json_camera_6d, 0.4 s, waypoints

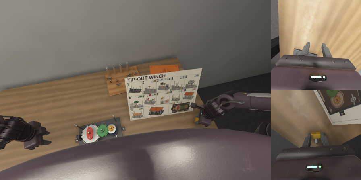R 391 189 752, 0 50 87, 36 -81 47, 31. L -452 246 611, 0 50 87, -48 -76 44, 41. Base. Head -10 60. Camera 1614, 0 -50 -87
{"right": {"position": [0.391, 0.189, 0.752], "rotation": [-0.932, -0.315, 0.180, 0.363, -0.806, 0.467], "gripper": 0.031}, "left": {"position": [-0.452, 0.246, 0.611], "rotation": [-0.879, 0.415, -0.235, -0.477, -0.762, 0.438], "gripper": 0.041}, "base": [0.000, 0.000, 0.000], "head": [-0.174, 1.047]}

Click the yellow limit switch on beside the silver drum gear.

{"right": {"position": [0.350, 0.165, 0.696], "rotation": [-0.925, -0.330, 0.187, 0.379, -0.801, 0.463], "gripper": 0.000}, "left": {"position": [-0.451, 0.246, 0.611], "rotation": [-0.879, 0.415, -0.235, -0.477, -0.762, 0.438], "gripper": 0.041}, "base": [0.000, 0.000, 0.000], "head": [-0.174, 1.047]}
